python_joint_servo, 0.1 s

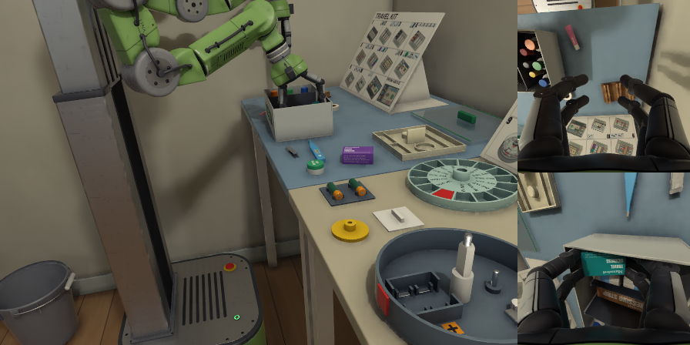R joints -29 -22 22 109 132 107 -2, 425 -75 876, 42 -5 -91, -90 7 -42, 60, tips 19 -38 146, 18 38 147, -18 39 147, -18 -37 146. L joints 15 -30 88 56 62 -150 -47, 440 291 995, 0 -1 -100, 8 100 -1, 45, tips 19 30 147, 18 -30 146, -18 -31 146, -18 31 147. Torso joints 777. Base. Camera 167 -1030 1147, 10 91 -41, 98 -16 -11
right.servo_j([-0.511, -0.382, 0.380, 1.903, 2.299, 1.867, -0.036])
right.gripper.move(0.060)
right.move_thumb(0.019, -0.038, 0.146)
right.move_index(0.018, 0.038, 0.147)
right.move_middle(-0.018, 0.039, 0.147)
right.move_ring(-0.018, -0.037, 0.146)
left.servo_j([0.256, -0.527, 1.533, 0.974, 1.085, -2.620, -0.828])
left.gripper.move(0.045)
left.move_thumb(0.019, 0.030, 0.147)
left.move_index(0.018, -0.030, 0.146)
left.move_middle(-0.018, -0.031, 0.146)
left.move_ring(-0.018, 0.031, 0.147)
torso.move(0.777)
base.move(0.000, 0.000, 0.000)

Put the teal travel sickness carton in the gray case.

right.servo_j([-0.510, -0.374, 0.340, 1.877, 2.338, 1.786, 0.016])
right.gripper.move(0.046)
right.move_thumb(0.019, -0.029, 0.145)
right.move_index(0.018, 0.025, 0.145)
right.move_middle(-0.018, 0.025, 0.145)
right.move_ring(-0.018, -0.024, 0.145)
left.move_thumb(0.019, 0.031, 0.147)
